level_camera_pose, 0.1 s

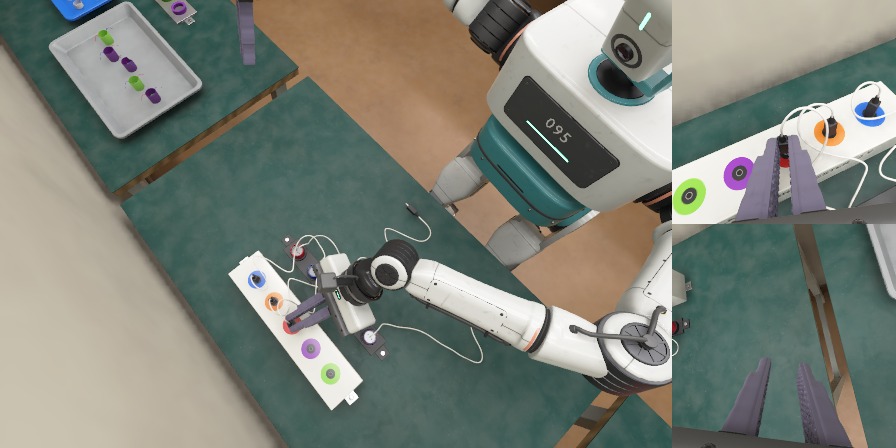R -197 590 587, -11 89 -43, -32 38 87, 30. L -87 699 42, -65 71 -28, -39 0 92, 11. Base. Camera 1562, -1 95 33, 100 1 0
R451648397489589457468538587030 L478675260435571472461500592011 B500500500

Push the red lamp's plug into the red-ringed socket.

L478676260435571472461500592000
